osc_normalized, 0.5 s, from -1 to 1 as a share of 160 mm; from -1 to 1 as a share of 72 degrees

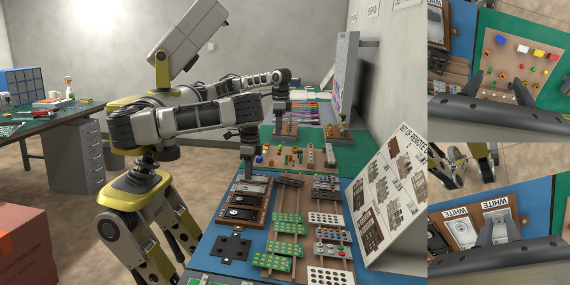R 273 165 831, 0 0 -100, -7 100 0, 27. L 341 385 944, 0 0 -100, -8 100 0, 63. Base. Camera 518 -908 1300, -32 90 -30, 94 33 -1

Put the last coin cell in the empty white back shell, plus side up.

[-0.001, 0.000, 0.024, 0.000, 0.000, 0.000, 0.77, 0.000, 0.000, 0.000, 0.000, 0.000, 0.000, -0.15, 0.000, 0.000, 0.000]
